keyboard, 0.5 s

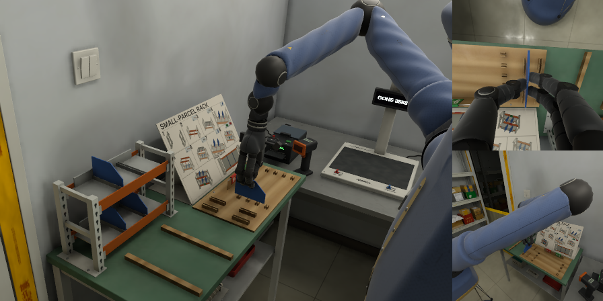R 113 640 1103, -4 100 -5, -50 -7 -86, 0, tips 0 -11 175, 15 9 177, -15 8 177. Base. Camera 769, 3 44 90, 100 -6 0

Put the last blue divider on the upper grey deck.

> a59 r89 s38 B 0 0 0.1
